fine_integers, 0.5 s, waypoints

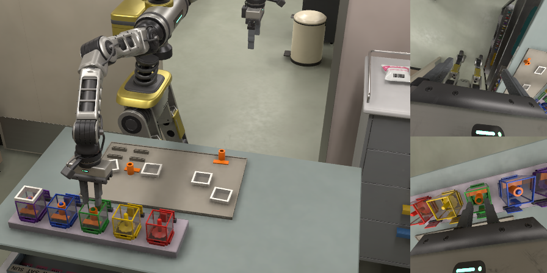R 90 -796 121, 0 -11 -99, -100 0 0, 26. L 400 -53 307, 0 0 -100, 0 -100 0, 110. Base. Camera 676 -1867 1123, -20 80 -56, 97 24 0
8962,-79555,12056,21612,-21686,1191,2603,39973,-5275,30673,-31408,-8,-7,11000,0,0,0

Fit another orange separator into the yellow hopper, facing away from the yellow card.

14462,-71162,12486,21767,-21534,1181,3327,39970,-5278,30673,-31410,-6,-6,11000,0,-1,0
